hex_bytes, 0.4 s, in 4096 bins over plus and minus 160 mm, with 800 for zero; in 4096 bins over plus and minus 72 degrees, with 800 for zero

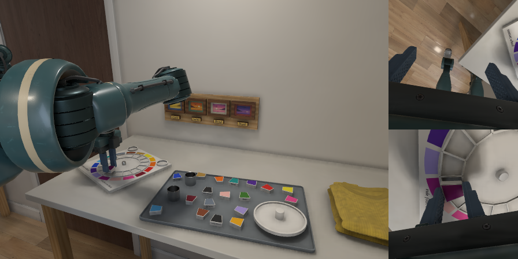R -307 405 811, 0 100 0, 38 0 92, 30. L -614 229 836, 0 100 0, 100 0 3, 110. Base. Camera 450, -1 32 95, 100 2 0

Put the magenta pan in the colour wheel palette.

80580388F800800806BFE800800800800800800000800800800
